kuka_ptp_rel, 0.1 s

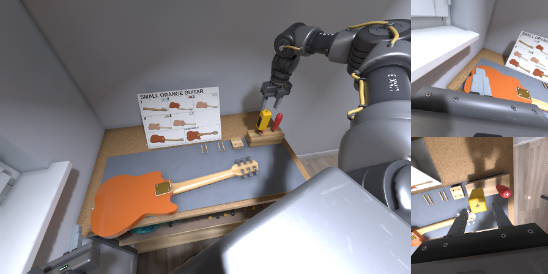R joints 110 61 -124 74 -77 14 -59, 505 -593 267, 0 0 -100, -33 -95 0, 54. L joints -32 3 -13 142 14 -33 -10, 393 226 221, 97 -2 -26, -3 -100 0, 0. Torso joints 853. Base. Camera 119 -39 747, 58 -32 -75, -49 -87 0

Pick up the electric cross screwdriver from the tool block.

; hold
